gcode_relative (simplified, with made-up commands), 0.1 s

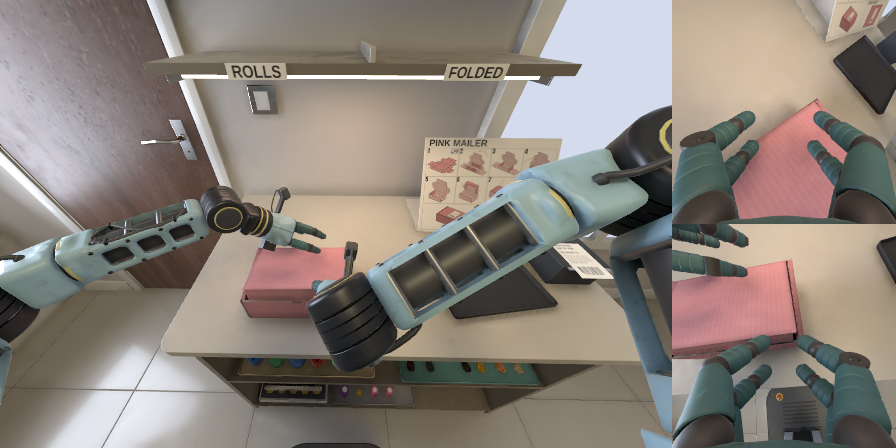R 365 -7 133, 57 3 -82, -10 -99 -10, 27, tips 19 -22 131, 19 22 131, -19 22 131, -19 -22 131. L 535 72 119, 36 -58 -73, -56 -76 33, 60, tips 19 38 131, 19 -38 131, -19 -37 132, -19 35 132. Base. Head 0 41. Camera 138 1 524, 75 0 -66, 0 -100 0

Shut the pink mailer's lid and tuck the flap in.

T1 G91 G1 X12.0 Y-24.4 Z3.7 A1.7 B1.4 C-3.2 S27.7
T2 G91 G1 X-11.3 Y2.3 Z0.2 A4.5 B6.8 C5.0 S60.2
T2 M100 (middle) 0.0 -1.1 0.0
T2 M100 (ring) 0.0 1.2 -0.3
